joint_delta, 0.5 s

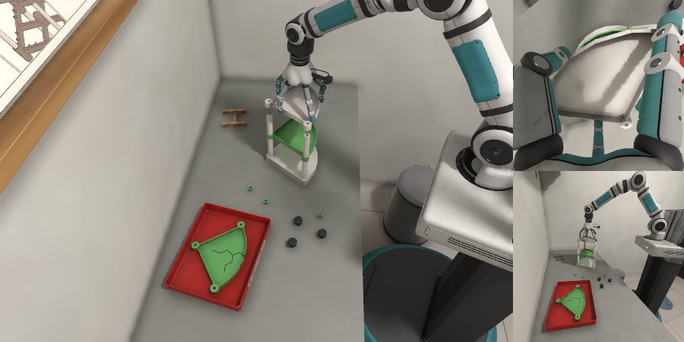R joints 12 33 93 0 54 -42, 623 -121 289, 0 0 -100, 87 50 0, 129, tips 0 -74 147, 106 -35 135, 43 59 147, -42 58 147, -105 -34 136. Torso joints 706. Base. Camera 233 787 1110, 34 -54 -77, -88 -48 -5

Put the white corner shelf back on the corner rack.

R500524507500469500485t500532498i494502505m480474498r520475498l505502504 B500500500
